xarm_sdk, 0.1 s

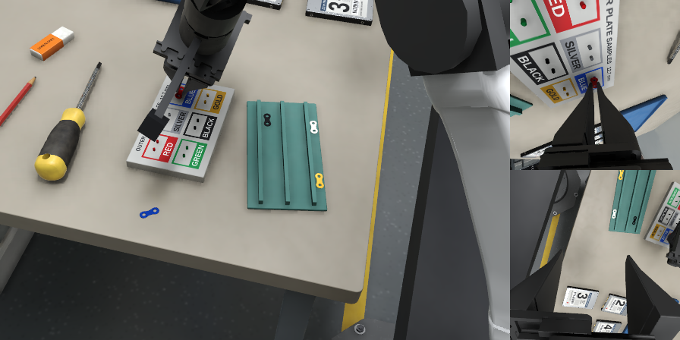R 242 -101 197, 9 21 -97, 93 33 16, 75. L 472 -22 28, 30 -44 -85, 95 7 30, 5. Camera 255 495 548, 14 -62 -77, -95 -29 6
right.set_servo_cartesian([242.1, -100.7, 196.9, 170.7, -9.4, 111.1])
right.set_gripper_position(850)
left.set_servo_cartesian([472.0, -22.3, 27.6, 160.7, 26.3, 85.4])
left.set_gripper_position(60)

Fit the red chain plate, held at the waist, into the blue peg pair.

left.set_servo_cartesian([473.9, -23.0, 27.3, 160.5, 26.2, 85.4])
left.set_gripper_position(30)
